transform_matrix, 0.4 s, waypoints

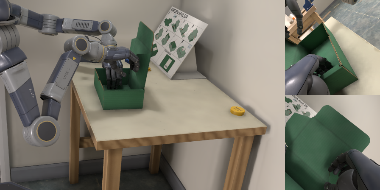R 528 -112 935, 55 8 -83, 82 13 55, 25, tips 15 27 125, 21 67 126, 4 69 126, -13 67 122, -28 69 109. L 507 57 816, 1 -4 -100, 7 100 -4, 61, tips 15 -9 124, 21 -85 125, 4 -85 125, -12 -86 122, -28 -88 110. Base. Camera 84 -1295 1389, 37 84 -40, 93 -36 9
right matrix: -0.152 0.824 0.546 0.528 0.988 0.130 0.079 -0.112 -0.005 0.552 -0.834 0.935; gripper: 0.025; thumb: 0.015 0.027 0.125; index: 0.021 0.067 0.126; middle: 0.004 0.069 0.126; ring: -0.013 0.067 0.122; little: -0.028 0.069 0.109
left matrix: -0.997 0.072 0.009 0.507 0.072 0.996 -0.043 0.057 -0.012 -0.042 -0.999 0.816; gripper: 0.061; thumb: 0.015 -0.009 0.124; index: 0.021 -0.085 0.125; middle: 0.004 -0.085 0.125; ring: -0.012 -0.086 0.122; little: -0.028 -0.088 0.110
base: 0.000 0.000 0.000

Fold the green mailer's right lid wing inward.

right matrix: -0.376 0.861 0.343 0.477 0.926 0.361 0.109 -0.097 -0.030 0.358 -0.933 0.930; gripper: 0.024; thumb: 0.016 0.028 0.124; index: 0.021 0.067 0.125; middle: 0.004 0.067 0.125; ring: -0.013 0.066 0.121
left matrix: -0.998 0.069 0.003 0.507 0.069 0.998 -0.008 0.061 -0.004 -0.008 -1.000 0.802; gripper: 0.063; thumb: 0.017 -0.007 0.125; index: 0.020 -0.082 0.126; middle: 0.003 -0.088 0.127; ring: -0.012 -0.085 0.122; little: -0.028 -0.090 0.109
base: 0.000 0.000 -0.001
